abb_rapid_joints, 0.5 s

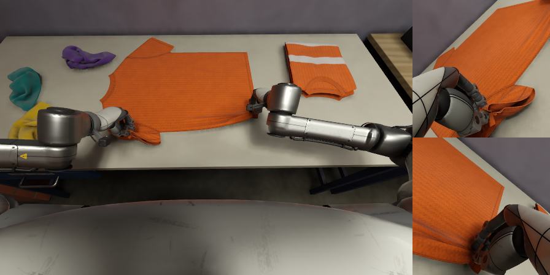R joints 35 55 -65 128 16 -79 80, 541 -196 857, 0 0 -100, 100 2 0, 0, tips 18 46 132, 27 60 135, 6 61 135, -11 57 131. L joints 44 88 -92 144 3 -49 87, 424 283 890, 0 -1 -100, -96 29 0, 0, tips 19 -49 132, 25 -63 135, 6 -59 134, -11 -57 131. Torso joints 751. Base. Head 0 62. Camera 118 1 1430, 47 0 -88, 0 -100 0
T_ROB_R: MoveAbsJ [34.6,55.1,-65.1,128.5,16.1,-78.5,80.1], vmax, fine, tool0;
T_ROB_R: g_MoveTo 0.0;
T_ROB_R: Set_thumb [18.0,46.0,132.1];
T_ROB_R: Set_index [27.0,60.2,134.7];
T_ROB_R: Set_middle [6.3,60.6,134.9];
T_ROB_R: Set_ring [-11.4,56.7,131.4];
T_ROB_L: MoveAbsJ [43.7,88.1,-92.2,143.9,2.8,-48.8,87.1], vmax, fine, tool0;
T_ROB_L: g_MoveTo 0.0;
T_ROB_L: Set_thumb [18.5,-49.1,131.6];
T_ROB_L: Set_index [24.6,-62.9,135.4];
T_ROB_L: Set_middle [6.2,-59.3,133.9];
T_ROB_L: Set_ring [-10.8,-56.6,131.3];
Set_torso [750.6];
Set_base [0.0,0.0,0.0];
Set_head [-0.1,62.0];

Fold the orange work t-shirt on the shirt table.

T_ROB_R: MoveAbsJ [37.0,55.4,-64.1,128.5,20.8,-79.7,79.1], vmax, fine, tool0;
T_ROB_R: g_MoveTo 0.4;
T_ROB_R: Set_thumb [20.9,72.7,119.0];
T_ROB_R: Set_index [21.8,41.6,127.4];
T_ROB_R: Set_middle [5.4,50.5,130.9];
T_ROB_R: Set_ring [-11.5,55.3,131.3];
T_ROB_L: MoveAbsJ [62.9,88.6,-102.4,144.1,14.3,-50.1,89.8], vmax, fine, tool0;
T_ROB_L: Set_thumb [20.6,-72.6,119.3];
T_ROB_L: Set_index [21.5,-43.6,126.9];
T_ROB_L: Set_middle [6.0,-52.4,130.6];
T_ROB_L: Set_ring [-10.9,-56.9,131.3];
Set_torso [749.1];
Set_base [-0.1,0.0,0.0];
